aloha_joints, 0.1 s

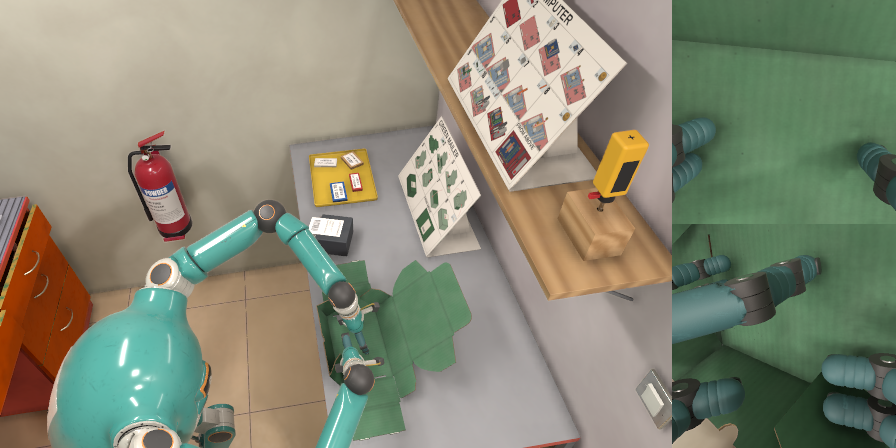R joints 92 44 -49 88 -81 66 -38, 548 54 55, -5 71 -70, 4 -70 -71, 40, tips 0 -29 130, 12 28 131, -12 28 130. L joints 131 54 -107 92 -85 64 -20, 600 128 20, 21 4 -98, 10 -100 -2, 88, tips 0 53 145, 12 -48 147, -12 -57 146. Torso joints 357. Base. Camera 489 -701 1404, 5 68 -73, 99 -13 -5
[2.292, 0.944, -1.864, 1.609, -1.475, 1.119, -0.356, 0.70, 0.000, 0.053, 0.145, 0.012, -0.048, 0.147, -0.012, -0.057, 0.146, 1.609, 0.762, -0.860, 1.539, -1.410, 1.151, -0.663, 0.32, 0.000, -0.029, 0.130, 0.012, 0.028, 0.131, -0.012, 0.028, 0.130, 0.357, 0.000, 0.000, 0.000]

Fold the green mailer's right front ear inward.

[2.272, 0.944, -1.872, 1.610, -1.487, 1.096, -0.353, 0.58, 0.000, 0.051, 0.145, 0.012, -0.049, 0.147, -0.012, -0.050, 0.147, 1.613, 0.739, -0.886, 1.563, -1.438, 1.143, -0.630, 0.32, 0.000, -0.029, 0.130, 0.012, 0.028, 0.131, -0.012, 0.028, 0.131, 0.356, 0.000, 0.000, 0.000]
